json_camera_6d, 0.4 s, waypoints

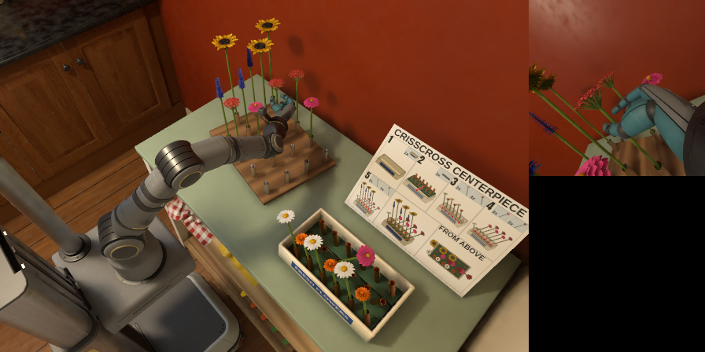R 43 -251 1165, -37 -65 67, 92 -33 20, 11, tips 12 22 105, 13 56 106, 5 37 62. Base. Camera 1017, -1 -58 -81
{"arm": {"position": [0.043, -0.251, 1.165], "rotation": [-0.092, -0.690, -0.718, 0.925, -0.327, 0.195], "gripper": 0.011, "thumb": [0.012, 0.022, 0.105], "index": [0.013, 0.056, 0.106], "middle": [0.005, 0.037, 0.062]}, "base": [0.000, 0.000, 0.000]}

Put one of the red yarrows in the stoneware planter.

{"arm": {"position": [0.042, -0.253, 1.167], "rotation": [-0.092, -0.690, -0.718, 0.925, -0.326, 0.194], "gripper": 0.003, "thumb": [0.012, 0.029, 0.105], "index": [0.013, 0.050, 0.106], "middle": [0.005, 0.037, 0.061]}, "base": [0.000, 0.000, 0.000]}
